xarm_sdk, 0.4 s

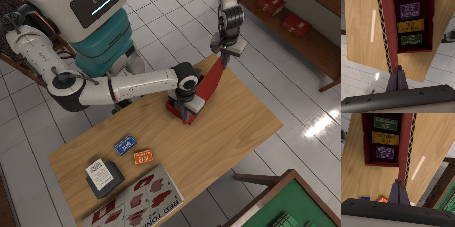R 597 -103 951, 16 -10 -98, 98 -7 17, 2. L 602 222 949, 17 9 -98, -98 -3 -17, 2. Base. Camera 669 -306 1600, -20 27 -94, 82 58 -1
right.set_servo_cartesian([596.9, -103.1, 951.0, 170.2, 4.8, 85.1])
right.set_gripper_position(13)
left.set_servo_cartesian([602.2, 222.0, 948.8, -170.1, 4.8, -87.2])
left.set_gripper_position(14)
base.move(0.0, 0.0, 0.0)

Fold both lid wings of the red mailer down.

right.set_servo_cartesian([585.2, -99.0, 948.8, 171.4, 1.6, 68.3])
right.set_gripper_position(0)
left.set_servo_cartesian([590.1, 219.4, 946.6, -171.5, 1.9, -70.4])
left.set_gripper_position(0)
base.move(0.1, 0.0, 0.0)
